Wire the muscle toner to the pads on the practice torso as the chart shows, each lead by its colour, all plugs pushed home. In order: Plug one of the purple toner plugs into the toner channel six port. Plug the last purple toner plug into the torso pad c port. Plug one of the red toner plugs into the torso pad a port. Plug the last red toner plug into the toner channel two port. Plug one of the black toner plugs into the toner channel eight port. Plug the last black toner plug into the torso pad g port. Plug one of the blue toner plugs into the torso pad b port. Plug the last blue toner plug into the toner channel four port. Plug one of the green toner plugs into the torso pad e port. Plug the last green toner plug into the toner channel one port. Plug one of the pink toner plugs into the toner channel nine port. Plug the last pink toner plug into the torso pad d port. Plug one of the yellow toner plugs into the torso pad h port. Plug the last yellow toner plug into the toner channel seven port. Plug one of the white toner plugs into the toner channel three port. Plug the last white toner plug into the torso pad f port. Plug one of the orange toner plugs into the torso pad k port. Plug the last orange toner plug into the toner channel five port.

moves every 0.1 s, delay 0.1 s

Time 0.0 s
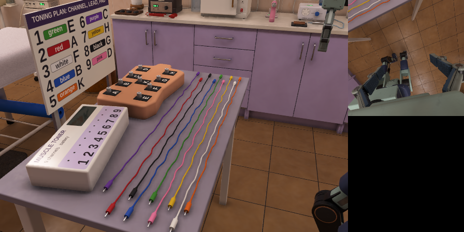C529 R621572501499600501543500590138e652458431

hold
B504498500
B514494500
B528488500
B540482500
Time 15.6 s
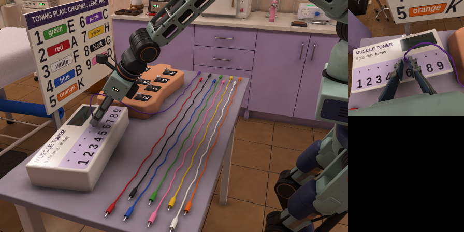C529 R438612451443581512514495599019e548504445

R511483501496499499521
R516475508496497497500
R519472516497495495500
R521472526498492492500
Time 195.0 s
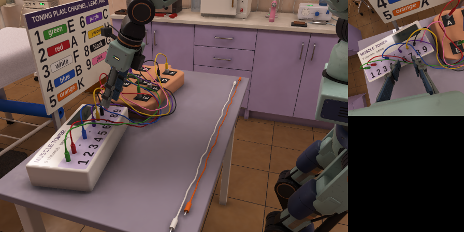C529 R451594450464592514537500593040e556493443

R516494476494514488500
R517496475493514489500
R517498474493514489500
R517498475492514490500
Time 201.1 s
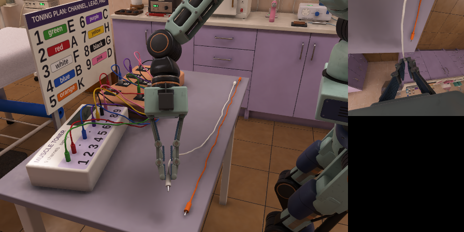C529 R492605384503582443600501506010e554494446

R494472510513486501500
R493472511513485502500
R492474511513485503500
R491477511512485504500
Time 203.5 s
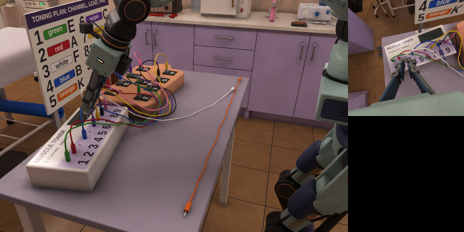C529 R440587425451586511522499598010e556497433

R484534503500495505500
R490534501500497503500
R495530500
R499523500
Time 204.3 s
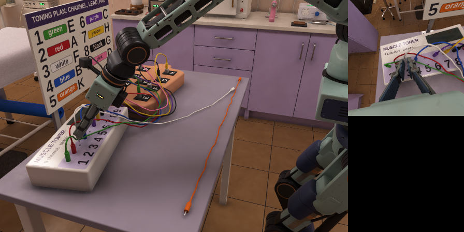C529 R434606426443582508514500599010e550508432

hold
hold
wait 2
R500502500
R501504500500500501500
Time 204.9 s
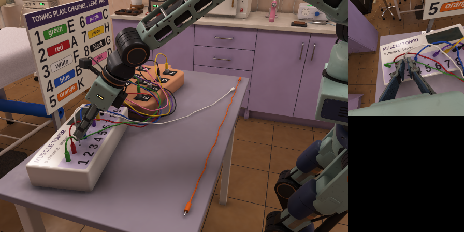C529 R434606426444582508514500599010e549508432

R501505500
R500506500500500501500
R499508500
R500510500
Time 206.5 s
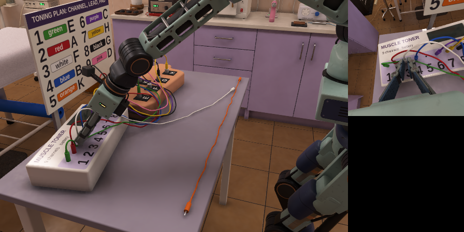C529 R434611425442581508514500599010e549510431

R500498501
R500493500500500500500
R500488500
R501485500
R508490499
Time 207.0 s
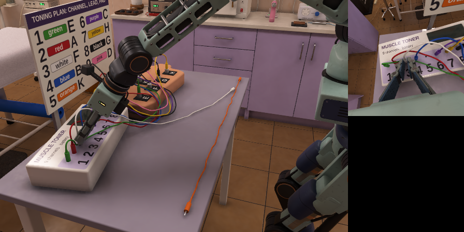C529 R434609425442581508514500599010e549509431

R515498498
R518499497
R518499497
R513500499
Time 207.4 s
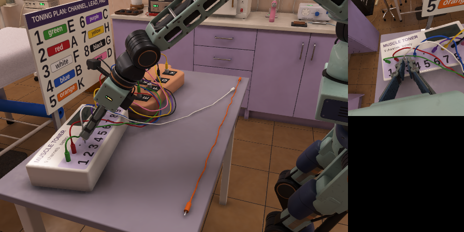C529 R439606425442581508514500599010e553503430

R509501498
hold
R501501500
hold
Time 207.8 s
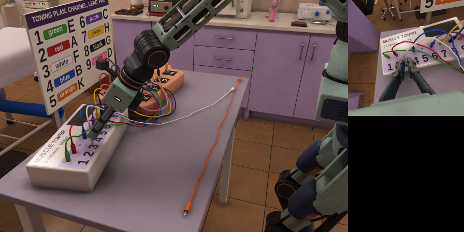C529 R443606424442581508514500599010e556501428

hold
hold
R498501500
R494503501
R489503502
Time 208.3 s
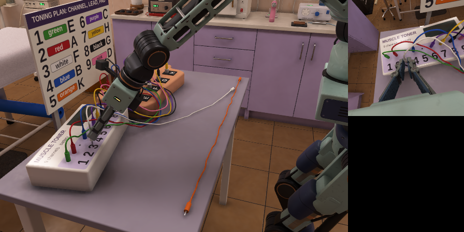C529 R443607424442581508514500599010e555501428

R484501503
R482500503
R484500502500500501500
R489500501
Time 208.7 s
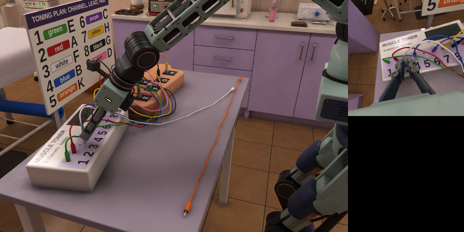C529 R437608425442581508514500599010e551506430

R495500500
hold
hold
hold
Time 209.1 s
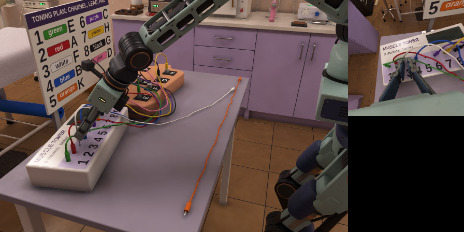C529 R434608425441581508514500599010e550508431

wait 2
R500500500500500499500
R499500500500500498500
R499502500
R499504500
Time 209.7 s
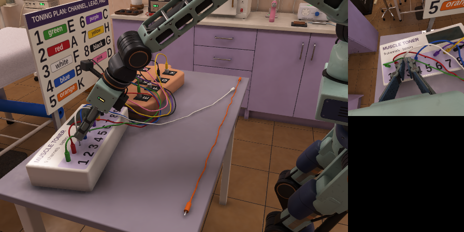C529 R434608425443582508514500599010e550508431

R500507500
R500509500
R501512500
R501515500500500499500
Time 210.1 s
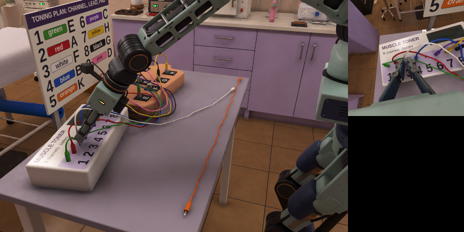C529 R434610425442581508514500599010e549510431

R502516500
R503518500
hold
hold
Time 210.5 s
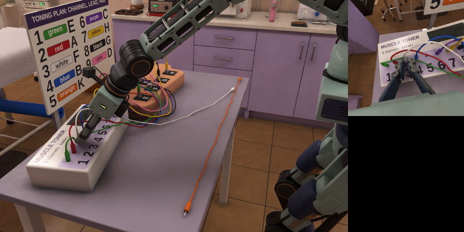C529 R434612425441580508514500599010e549511430

R501508500
R500504501
R500502501
R500500501
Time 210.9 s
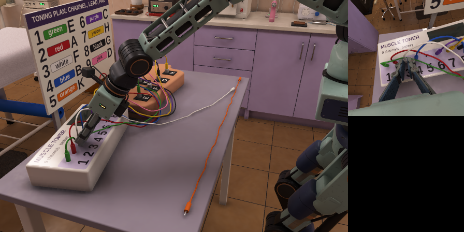C529 R434612425442581508514500599010e549511431

hold
hold
hold
R500500500500500500510
R500500500500500500508
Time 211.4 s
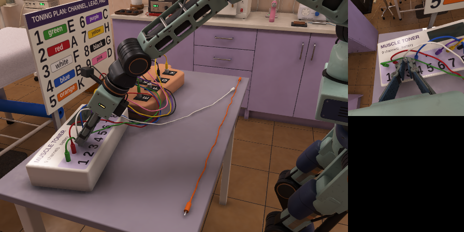C529 R434612425443582508514500599010e548511431

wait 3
R500500500
hold
hold
R505492500
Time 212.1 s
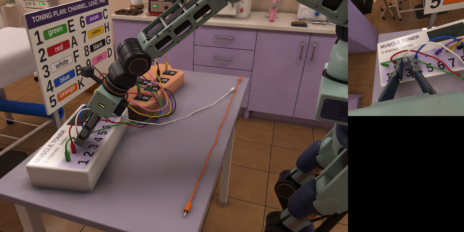C529 R434612425443582508514500599019e548511431

R511483500500499499521
R518473505500498497500
R523471513499496494500
R527471522499494490500
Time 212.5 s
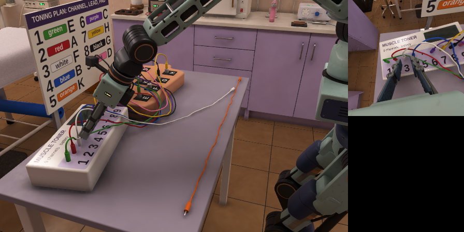C529 R439604427445583507512500599036e552503433

R531474529499492488500
R534479534499490486500
R537484538500490485500
R538489540500490484500
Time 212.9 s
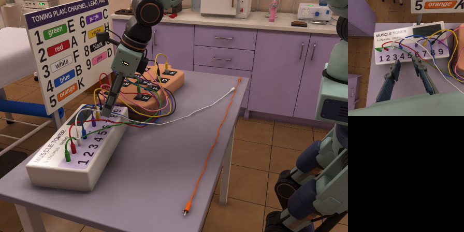C529 R453594440460591500499499600040e557490450

R539492541500489484500
R539495542501489484500
R539496543502490484500
R539497542502490485500
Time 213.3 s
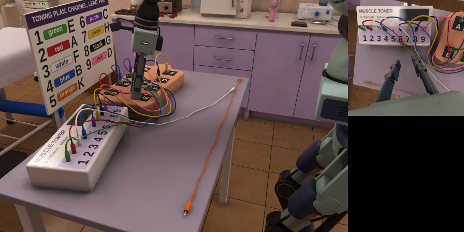C529 R470590458481598497484500599040e561485464

R540498543503489485500
R540498542504489485500
R540499542505490484500
R540499543505490484500
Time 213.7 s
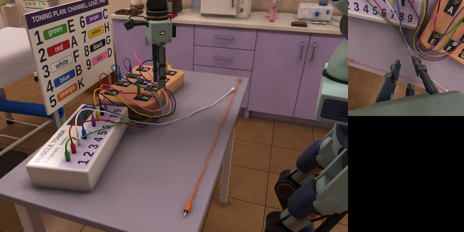C529 R486589475502600501469500595040e564483472

R541499543506489485500
R541500543507489485500
R540501542507489486500
R540504542508489486500
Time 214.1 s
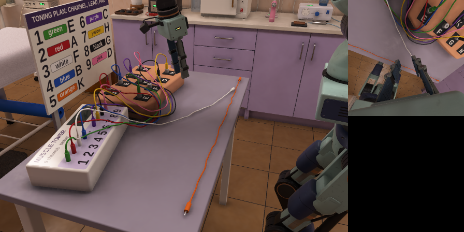C529 R504589494522597512454500589040e566482476

R540506541508489486500
R539511540509489486500
R539516539510489486500
R537521537511489487500
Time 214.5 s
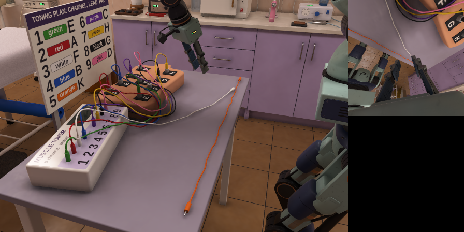C529 R521593511537589528440500580040e566482478

R536525535511489488500
R533530532511489488500
R532534530511489489500
R530537528511489491500
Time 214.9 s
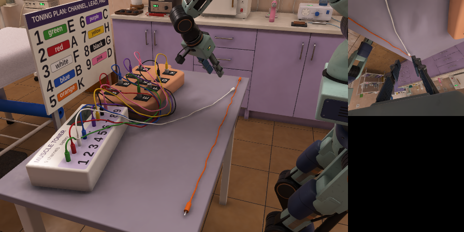C529 R536605526546575547428500569040e562487477

R528538526511489492500
R523535522510491493500
R518531517508493495500
R513522511505495497500
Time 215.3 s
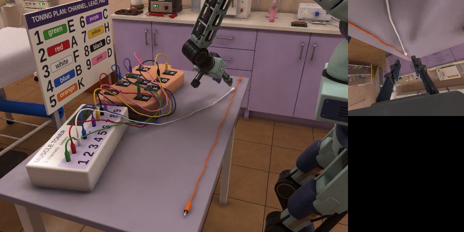C529 R547620537547561564419500559040e552498475

R507513506503497498500
R503507502
R501504501
hold
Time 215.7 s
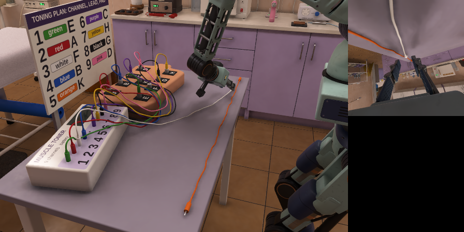C529 R550625539546557568417500556040e547505473

hold
hold
R505502508500500500479
R511505517500501500500
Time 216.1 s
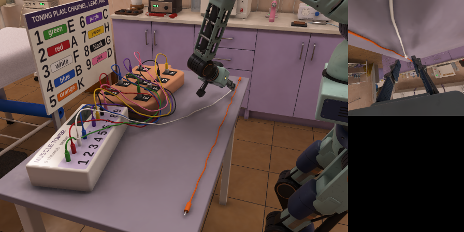C529 R550625540546557568417500556039e547505473

R514506521
R513506520
R511508515
R506511510
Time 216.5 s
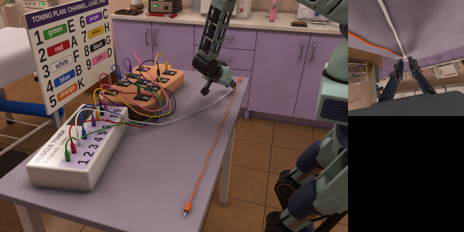C529 R556628548547557568418500557019e547507478

R501508507500498500500
R497503505500497500500
R495501503500497501500
R495501502
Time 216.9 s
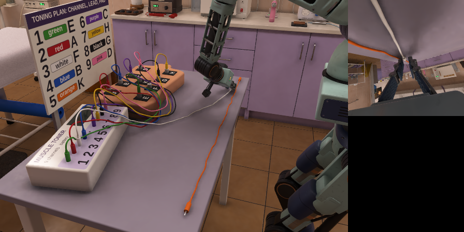C529 R556631551545557569416500554019e546510479

R498505501
R500508500
R500507500
hold
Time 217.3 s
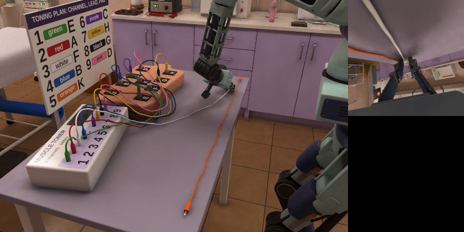C529 R555632552544557569416500554019e545511479

R500504500499500500491
R500504500499500500491
R500504500499500500491
R500504500499500501492
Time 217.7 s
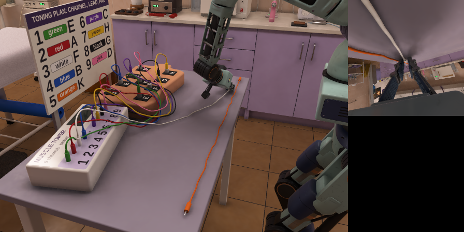C529 R555632552544557569416500554011e545512479

R500503500499500501494
R500503500499500500494
R499503500500500500494
hold
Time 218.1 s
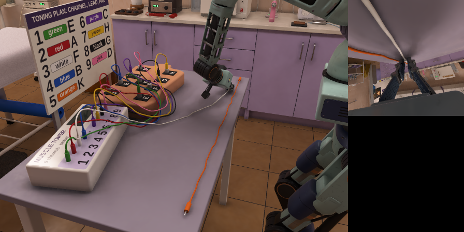C529 R555632552544557569416500554010e545511479

hold
R497493499497502502500
R494483499495504503500
R491472500493507505500
